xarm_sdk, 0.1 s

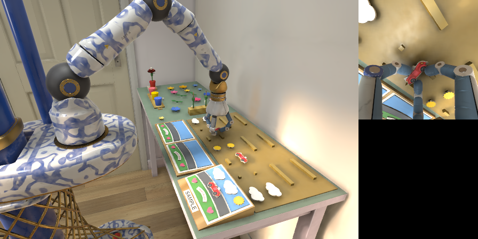R 560 66 13, 0 -1 -100, 32 -95 1, 28, tips 0 -23 133, 19 11 132, -18 10 132. Base. Camera 191 -660 470, 25 86 -44, 96 -29 -3
arm.set_servo_cartesian([560.1, 65.6, 12.8, 179.4, 0.0, 18.4])
arm.set_gripper_position(168)
arm.move_thumb(0.0, -22.9, 132.7)
arm.move_index(19.1, 11.2, 131.7)
arm.move_middle(-18.3, 10.4, 131.9)
base.move(0.0, 0.0, 0.0)

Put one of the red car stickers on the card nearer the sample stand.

arm.set_servo_cartesian([560.3, 65.7, 16.1, 179.4, 0.1, 18.4])
arm.set_gripper_position(166)
arm.move_thumb(0.0, -22.5, 132.8)
arm.move_index(18.9, 10.9, 131.4)
arm.move_middle(-18.2, 10.1, 131.9)
base.move(-0.1, -0.1, 0.0)
